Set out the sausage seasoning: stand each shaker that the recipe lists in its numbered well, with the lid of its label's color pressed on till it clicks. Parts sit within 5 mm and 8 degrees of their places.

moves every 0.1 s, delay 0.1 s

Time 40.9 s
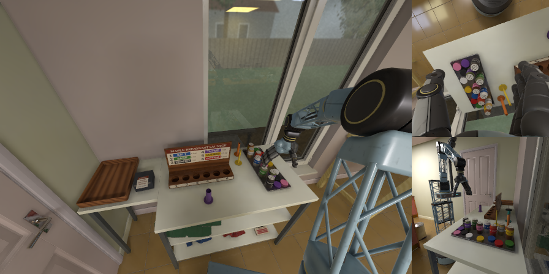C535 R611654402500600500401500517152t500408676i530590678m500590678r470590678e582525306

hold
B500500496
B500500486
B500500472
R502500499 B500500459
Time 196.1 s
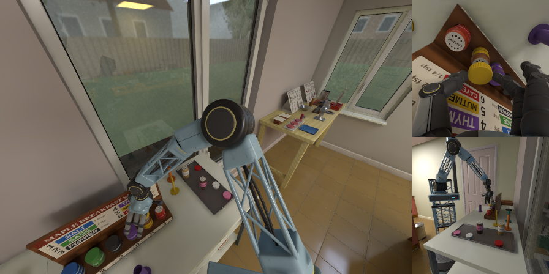C535 R415692345477597500490498401051t500461676i530595677m500536678r470595676e515547331

hold
hold
R501508500
R501516500499499499500
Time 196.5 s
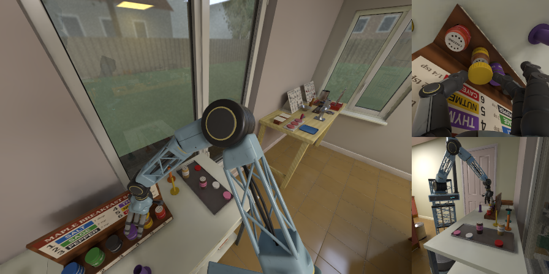C535 R415693345477597500490498401051t500461676i530595677m500536678r470595676e514547332

R500519500
R499517500
R500513499
R501512500
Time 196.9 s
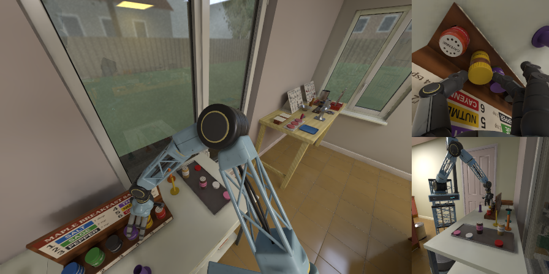C535 R415700345478598499491497400051t500461676i530595677m500536678r470595676e511551334

R501511501
R500510500
hold
R501504500
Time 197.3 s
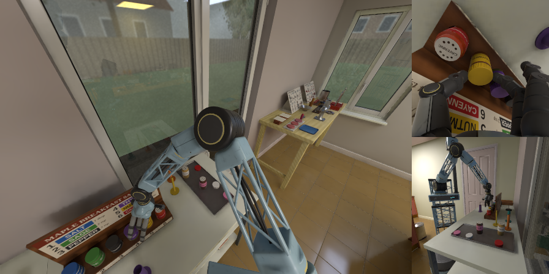C535 R414703345478597499491497400051t500462676i530595677m500536678r470595676e510553335

hold
hold
R501502500t500508499i500502499m500488498r500503499
R501503500t500516496i500506497m500476493r500506497
R501506500t500525493i500505497m500464487r500505498
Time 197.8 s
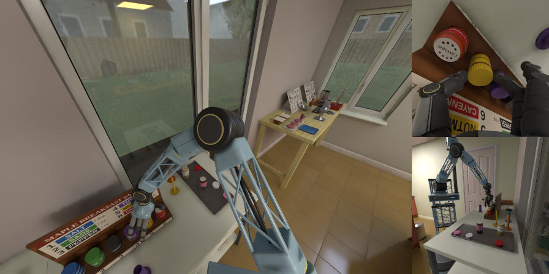C535 R415704345478597499491497400050t500462676i530595676m500535678r470596676e509553335

R501509500t500525492i500501499m500463486r500501500
R501510500i500498501m500463487r500497501
R501512500i500497502r500496502
R501513500i500497501
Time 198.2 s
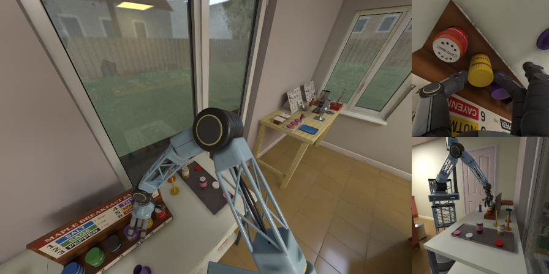C535 R414705345477597500491497400047t500464675i530598675m500535677r470597675e509554335

R501513500
hold
R501512500
R501506499
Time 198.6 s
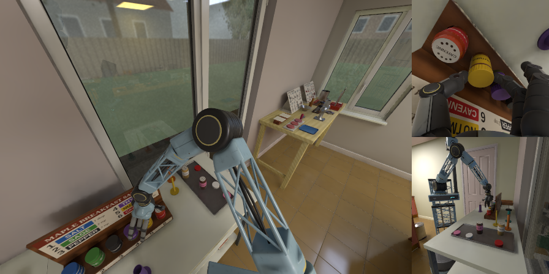C535 R414705346477597500491497400047t500464674i530595676m500535677r470596676e508554336

R501500499
R501495500
R501491500
R501491500
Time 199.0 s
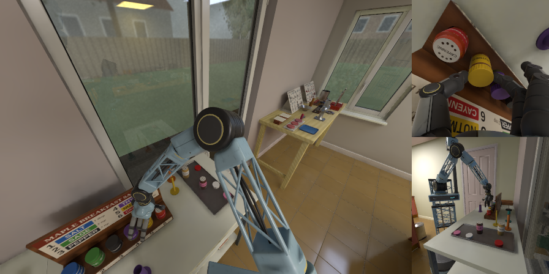C535 R415704345478598499491497400048t500464675i530595676m500535677r470596676e510553335

hold
hold
hold
hold
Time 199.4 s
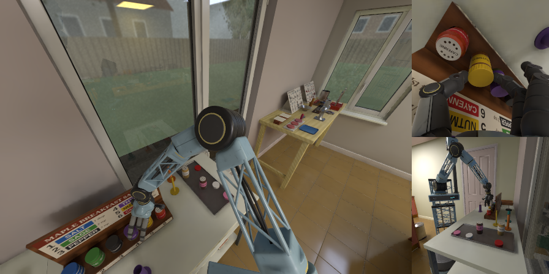C535 R415702345478598499491497400048t500464675i530595676m500535677r470596676e511552335

R500505499t500518495m500471491r500499500
R500510500t500506499m500490498
R500508500t500499500m500500501r500501500
Rm500501500r500501500
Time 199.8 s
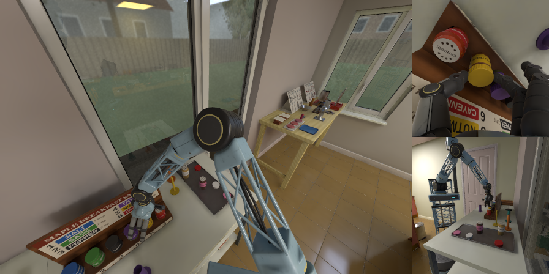C535 R415705345478597499491497400050t500463675i530595676m500536677r470595676e509553335

Rt500499500
hold
Rt500497500i500502499m500502500r500502499
R501497499
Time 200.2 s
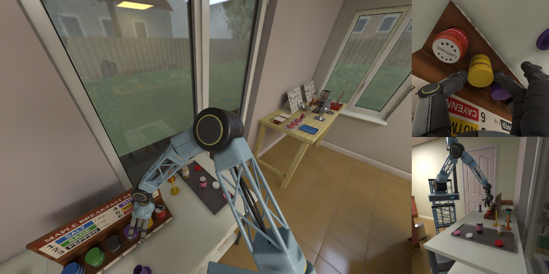C535 R415705345478598499491497400053t500461675i530595676m500538677r470596676e509554335

R502488498t500497500m500502500
R507477500t500499500m500501500
R517468506500499500500
R527468515i500507497r500506497
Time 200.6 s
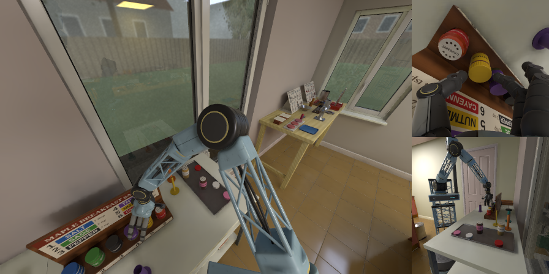C535 R417699345478598499491497400057t500459675i530596675m500539678r470598675e512551334

R535478528499498500500t500499500i500514492m500501500r500516490
R537490537499497500500t500499501i500517490r500518489
R537498543499497500500i500516490r500516489
R535500545500497500500t500499501i500511492r500512491
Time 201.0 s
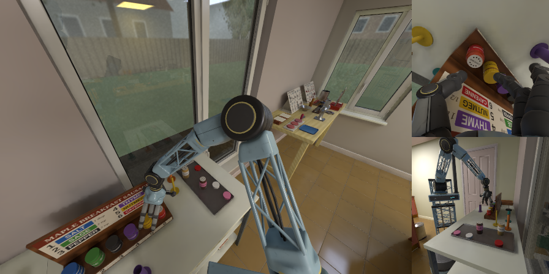C535 R430691357478597498494497400058t500458675i530611667m500540677r470613666e528546336

R533500547500497500500i500510493r500509493
R531500549500497500500i500507494
R530501549500497500500i500505496
R528500550
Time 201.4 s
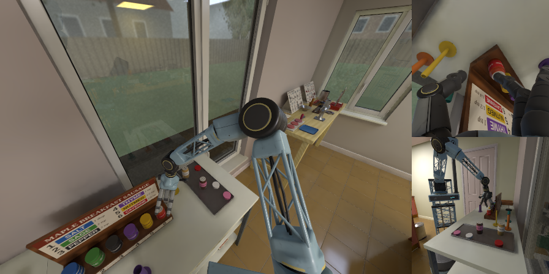C535 R444691377478597497499497400059t500458676i530623659m500540677r470624657e543552344

R527500550500498500500i500505496m500501501
R525500551500497500500i500504496
R524501551501497500500i500502498
R524500551501498500500
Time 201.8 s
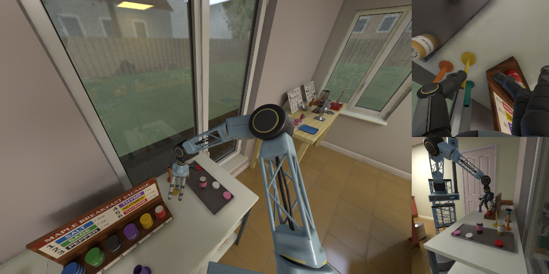C535 R456691400478597496504496400060t500458676i530625657m500541678r470624657e556562353

R523500551501498500500
R523500553501498500500
R522502553500498500500
R522503552500498500500
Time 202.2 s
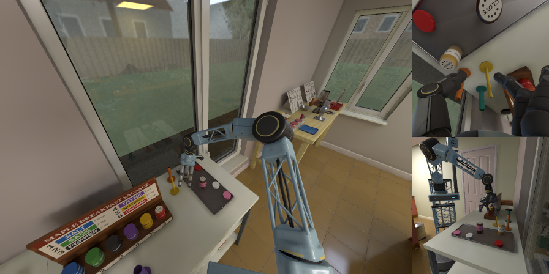C535 R466691422478597495507496400060t500458676i530625657m500541678r470624657e562573360

R522506551501498500500
R522509551501498500500
R521515550501498500500
R519522547501498500500
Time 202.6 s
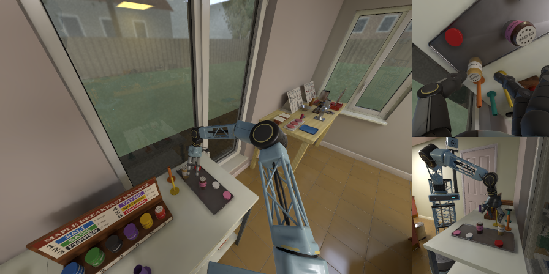C535 R475694444478597494510496401060t500458676i530625657m500541678r470624657e562587367

R517530543501498500500
R515537535501498500500
R511542525
R506540515
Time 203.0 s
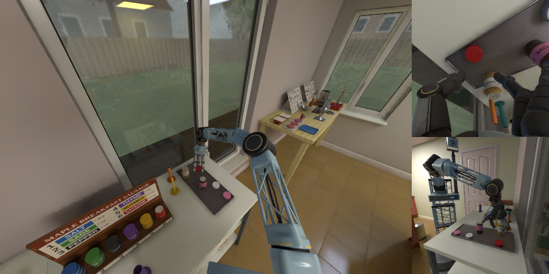C535 R482709458477597493514496401060t500458676i530625657m500541678r470624657e559605372

R502531507
R500519502
R500508500501500499500r500500499
hold
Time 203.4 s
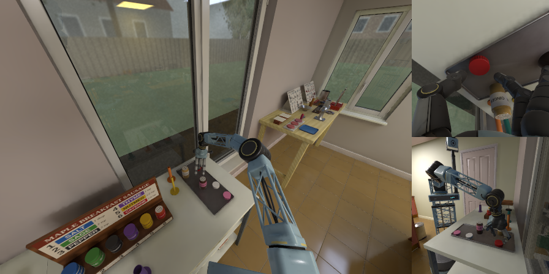C535 R483718460478597493513496401060t500458676i530625657m500541678r470624657e557611374

Rr500501499
Rr500503497
Rr500503497
Rr500505496
Rr500503497
hold
R500503500r500504496
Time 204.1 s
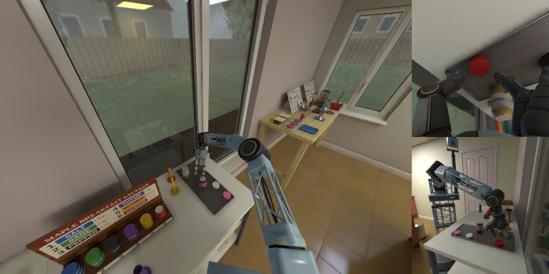C535 R483718461478597494513497401060t500458676i530625657m500541678r470621660e557611374

R500511499
R500517499r500505496
R500518499r500505496
R500514499
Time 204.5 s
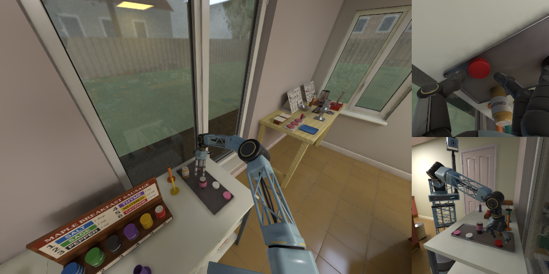C535 R483723460478597494513497401060t500458676i530625657m500541678r470623659e556614374

R500507500r500501499
R501502500r500501499
hold
hold
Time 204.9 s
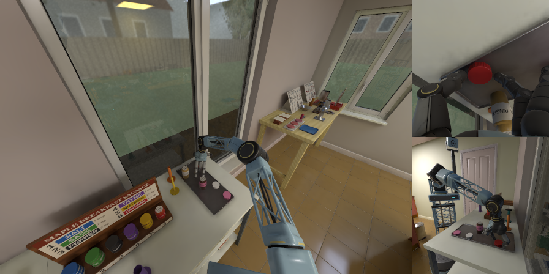C535 R483726460478597494513497401060t500458676i530625657m500541678r470623658e556615375

R500500500t500503500m500497500r500501499
Rt500505500m500494500
R500501500
Rt500505500m500494500
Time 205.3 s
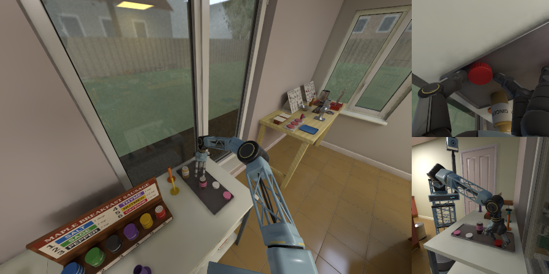C535 R483726460478597494513497401053t500461676i530625657m500537679r470623659e556615375

Rt500501500m500498499
Rt500504499i500497503m500493498r500500499
R500499500t500506499i500493506m500490498r500495504
R500490499i500493506r500492506
R499479498t500507499i500492506r500493506
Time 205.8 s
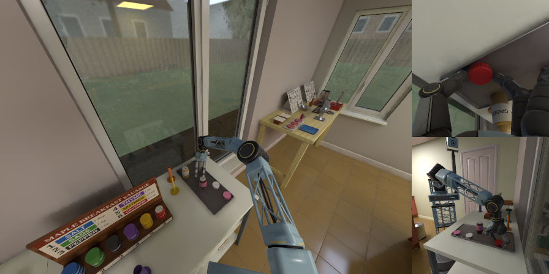C535 R483726460478597494513497401051t500461676i530622659m500536678r470619662e556615375

R498464495i500492506m500491498r500495503
R496454491i500492506r500498501
R493449483500501500500i500492505r500497502
R490451475499502500500i500492505r500493504
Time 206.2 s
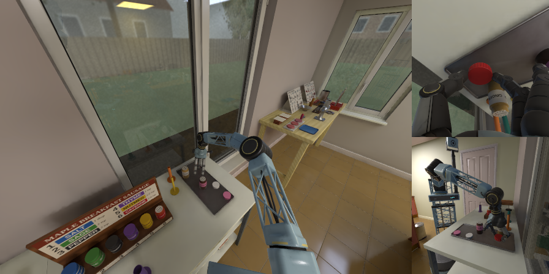C535 R481710458478597494513497401051t500462676i530612667m500535678r470609669e559601371

R487457466499503500500i500492505e511458486
R483465459499503500500i500492505r500496502
R480474453499503500500i500493504r500496502
R479480450499503500500i500496502r500496502
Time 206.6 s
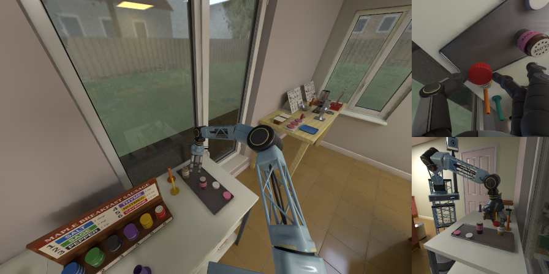C535 R476695445478597495509497400051t500462676i530603673m500535678r470603673e562587367

R478488449499503500500
R478493448499503500500i500498500r500496502
R478497447499503501500
R477498447499503501500i500497501r500497501
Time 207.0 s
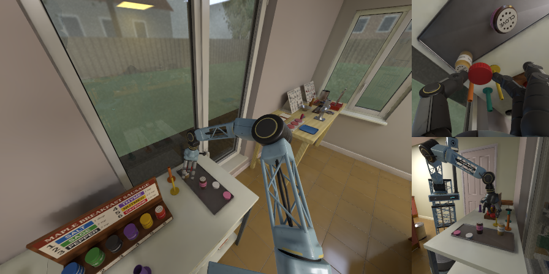C535 R466689421478598496504497400051t500462676i530598675m500535678r470598675e561568357

R477499447499504500500
R476499447499504500500
R475500447499503500500i500498501r500498500
R475500448499503500500
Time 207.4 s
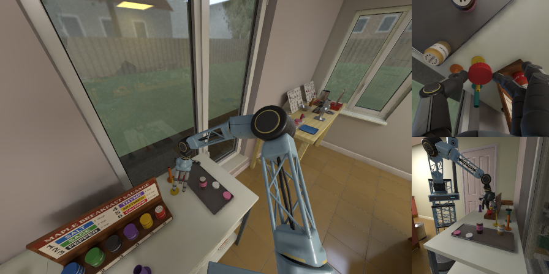C535 R456689399477597497498497400051t500462676i530596676m500535678r470596676e554558350

R473500449499503500500
R472499450500504500500
R472499450500504500500
R472499451499503500500
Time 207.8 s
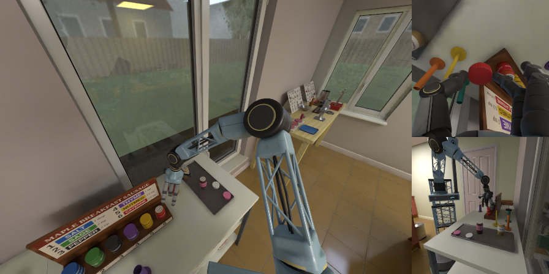C535 R446689381477597498493497400051t500462676i530595676m500535678r470594676e546552345

R472501454499503500500
R474504461499503500500
R479506473500502500500
R486508487500501500500
